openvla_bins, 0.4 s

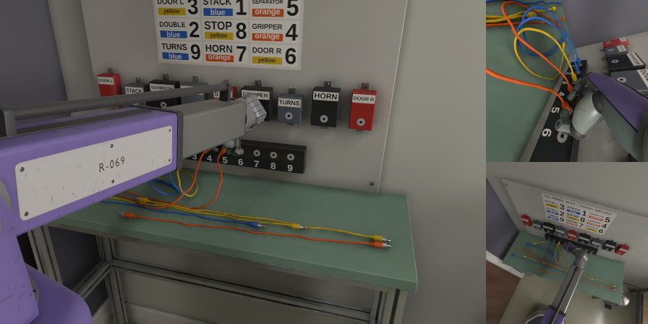R -58 -29 1158, 18 51 84, -93 -19 31, 7, tips 18 29 104, 18 66 105, 6 35 84, -9 30 76, -18 31 68. Base. Camera 1367, -1 -91 -42

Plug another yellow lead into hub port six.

147 140 89 127 175 148 18 128 128 128 128 128 128 128 129 130 128 128 129 128 128 129 128 128 128
